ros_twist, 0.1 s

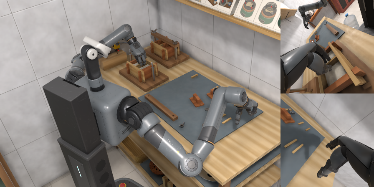R 465 -522 120, 0 0 -100, 98 -20 0, 90, tips 16 -8 123, 28 97 126, 6 101 125, -13 41 67. L 609 243 110, 14 -6 -99, 30 95 -2, 14, tips 17 -31 123, 25 -61 124, 6 -62 125, -13 -42 58. Base. Camera -652 -950 1163, 57 56 -60, 63 -77 -12

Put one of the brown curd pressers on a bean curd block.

right_twist: {linear: {x: 0.000, y: 0.000, z: 0.000}, angular: {x: 0.00, y: 0.00, z: 0.00}}
right_gripper: {position: 0.091}
right_thumb: {thumb_x: 0.000, thumb_y: 0.000, thumb_z: 0.000}
right_index: {index_x: 0.000, index_y: 0.000, index_z: 0.000}
right_middle: {middle_x: 0.000, middle_y: 0.000, middle_z: 0.000}
right_ring: {ring_x: 0.000, ring_y: 0.000, ring_z: 0.000}
left_twist: {linear: {x: 0.001, y: 0.000, z: 0.058}, angular: {x: 0.00, y: 0.00, z: 0.00}}
left_gripper: {position: 0.015}
left_thumb: {thumb_x: 0.000, thumb_y: 0.000, thumb_z: 0.000}
left_index: {index_x: 0.000, index_y: 0.000, index_z: 0.000}
left_middle: {middle_x: 0.000, middle_y: 0.000, middle_z: 0.000}
left_ring: {ring_x: 0.001, ring_y: 0.006, ring_z: 0.011}
cmd_vel: {linear: {x: 0.000, y: 0.000}, angular: {z: 0.00}}
